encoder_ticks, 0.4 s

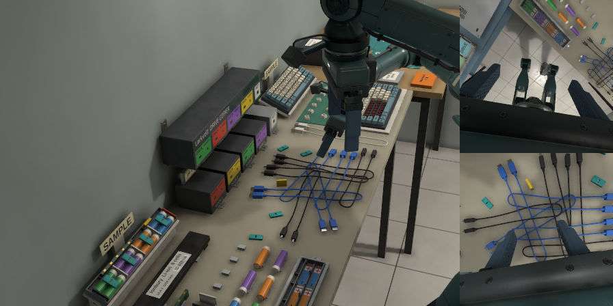R joints 76 86 -73 132 71 -85 68, 385 -364 144, 35 -14 -93, -37 -93 0, 66. L joints 148 10 -126 59 -32 105 -142, 454 102 466, 0 0 -100, 0 -100 0, 110. Torso joints 328. Base. Camera 650 893 915, -1 -85 -52, -100 6 -7
2917,3028,1220,3553,2861,1081,2823,66,3733,2165,614,2722,1679,3246,432,110,328,0,0,2048

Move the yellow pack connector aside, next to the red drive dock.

2833,2981,1173,3390,2760,1306,2615,26,3733,2165,614,2722,1679,3246,431,110,328,0,0,2048
